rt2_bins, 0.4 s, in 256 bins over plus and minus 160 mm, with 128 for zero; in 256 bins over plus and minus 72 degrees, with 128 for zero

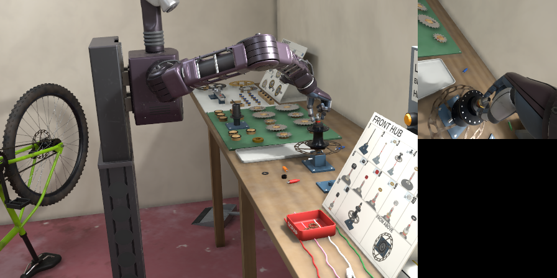R 564 -87 175, -1 -1 -100, 95 32 -1, 14, tips 13 20 104, 13 58 105, 5 36 62, -8 34 55, -18 34 49. Base. Camera -22 -1746 673, 12 94 -30, 99 -15 -6

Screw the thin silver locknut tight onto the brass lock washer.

0 129 128 128 128 127 188 210 128 128 128 128 128 128 128 128 128 128 128 128 128 127 128 128 128 128
